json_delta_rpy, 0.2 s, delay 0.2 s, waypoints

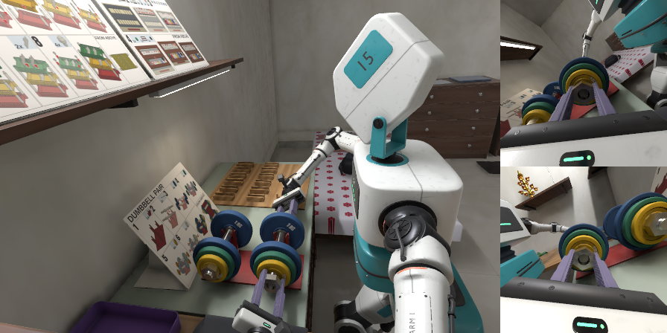R 367 -90 98, -1 100 -1, 84 1 -54, 45. L 363 186 100, 2 -100 -1, -84 -2 -54, 44. Base. Camera 220 764 695, 26 -88 -40, -97 -24 -10

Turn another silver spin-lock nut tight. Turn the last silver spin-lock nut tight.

{"right": {"position": {"x": 1.2, "y": 0.9, "z": 0.7}, "rotation": {"roll": 0.7, "pitch": 0.3, "yaw": -0.1}, "grip": 0.27}, "left": {"position": {"x": 0.1, "y": -0.8, "z": 0.9}, "rotation": {"roll": -0.3, "pitch": -0.4, "yaw": -0.5}, "grip": 0.27}, "base": {"forward": 0.5, "left": 0.0, "turn_left": 0.0}}
